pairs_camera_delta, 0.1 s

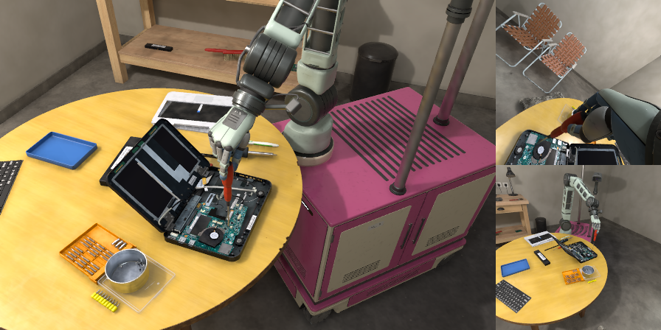R -34 5 802, -11 79 61, -60 43 -67, 2, tips 14 33 104, 16 62 108, 3 34 53, -8 32 49, -18 32 45. Camera 1523, 0 -75 -66

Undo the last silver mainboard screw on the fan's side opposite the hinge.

position x=+1 y=+5 z=+2 rotation rx=+0.0 ry=+12.8 rz=+11.0 grip=-2 thumb thumb_x=+1 thumb_y=+12 thumb_z=-5 index index_x=+0 index_y=-13 index_z=-2 middle middle_x=+0 middle_y=+0 middle_z=+0 ring ring_x=+0 ring_y=+0 ring_z=+0 little little_x=+0 little_y=+0 little_z=+0
